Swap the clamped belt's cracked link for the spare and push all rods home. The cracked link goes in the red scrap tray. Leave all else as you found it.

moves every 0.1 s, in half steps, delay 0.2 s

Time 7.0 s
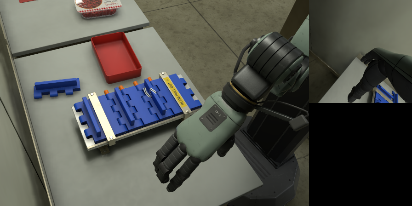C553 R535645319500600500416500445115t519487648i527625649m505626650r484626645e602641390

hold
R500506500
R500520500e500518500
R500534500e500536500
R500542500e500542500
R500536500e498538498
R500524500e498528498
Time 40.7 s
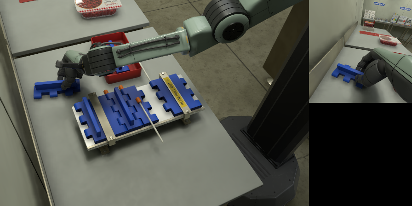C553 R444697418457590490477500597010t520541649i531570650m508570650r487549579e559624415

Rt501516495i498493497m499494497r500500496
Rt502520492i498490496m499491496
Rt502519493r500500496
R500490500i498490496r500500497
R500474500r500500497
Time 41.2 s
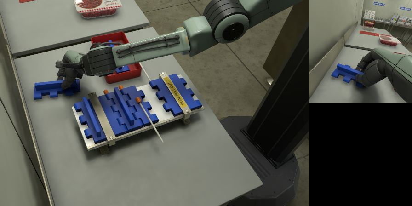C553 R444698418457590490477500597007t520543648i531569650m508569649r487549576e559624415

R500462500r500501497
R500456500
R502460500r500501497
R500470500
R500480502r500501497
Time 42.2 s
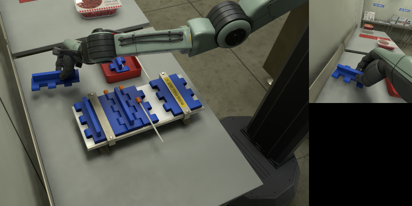C553 R444686418458590490477500597007t519543648i530569650m508569649r487551568e562629416

R508470500500486502500
R514460501500480502500
R518452500500476500500
R525448497500472500500
R529450496500468502500
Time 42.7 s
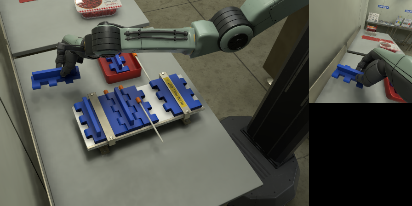C553 R445681417458590486468500595007t519543648i530569650m508569649r487552567e567635418

R536456495498468502500
R538464495498466500500
R538474495500466500500
R538484493500466500500
R542490492498466500500
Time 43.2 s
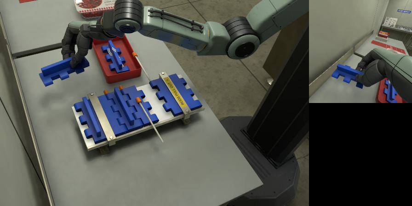C553 R456668416465590473439500579007t519543648i530569650m508569649r487552567e578648425

R547494491498466502500
R549498491498466502500
R551498492498466500500
R551498492500466500500
R549500491500466500500
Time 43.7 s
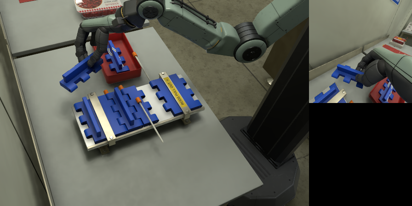C553 R469666413475589463416499555007t519543648i530569650m508569649r487552567e588656430

R549500489498466500500
R549500489498466500500
R549500489498466500500
R549500491498466500500
R549500489498466498500
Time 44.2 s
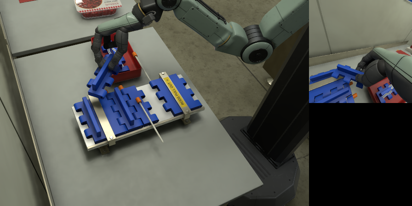C553 R483666410488589457403499525007t519543648i530569650m508569649r487552567e596660435

R549500489498466498500
R547500489498466500500
R549500491498466500500
R549500489498466498500
R547500489498466498500
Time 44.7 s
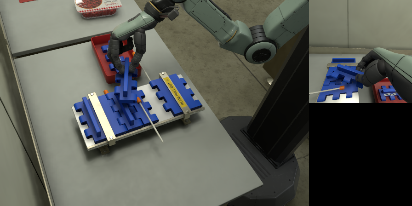C553 R498666407502589455400498492007t519543648i530569650m508569649r487552567e600662438

R547502489498466498500
R541510490500470498500
R534518492500474498500
R525528495498482498500
R515538497
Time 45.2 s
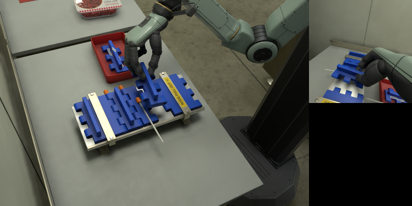C553 R510667404515589457407498465007t519543648i530569650m508569649r487552567e602663439

R506536499
R502528500
R500518500
hold
hold
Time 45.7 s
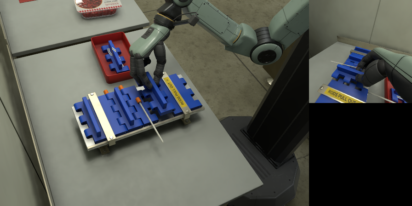C553 R514676403519589458410499457007t519543648i530569650m508569649r487552567e606665439

hold
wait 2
R500504500
R500508500
R500510500
R500510500
